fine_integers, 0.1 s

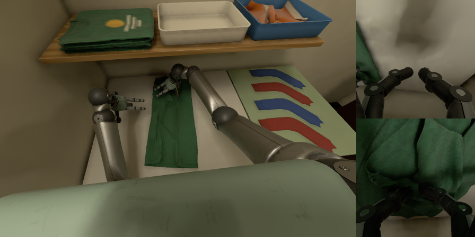R 735 -18 782, 36 21 -91, -31 95 10, 15, tips 0 -18 143, 23 102 130, 0 15 144, -23 100 131. L 567 239 851, 46 -4 -89, 1 100 -4, 7, tips 0 13 145, 23 -101 130, 0 -11 146, -23 -99 132. Base. Head -6 59. Camera 123 -7 1413, 51 -6 -86, -11 -99 0
73453,-1764,78223,-3990,27074,2270,1544,0,-1844,14339,2303,10165,13004,0,1470,14442,-2303,10050,13115,56654,23867,85136,0,26592,-615,671,0,1336,14507,2303,-10142,13032,0,-1105,14637,-2303,-9886,13249,0,0,0,-1098,10255

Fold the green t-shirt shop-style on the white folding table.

73514,-1746,78108,-3984,27065,2273,2569,0,-2265,14515,2303,10297,12909,0,2117,14642,-2303,10245,12929,56650,23868,85135,-1,26592,-617,694,0,1294,14491,2303,-10295,12886,0,-1118,14643,-2303,-10212,12920,-4,14,-3,-1098,10255
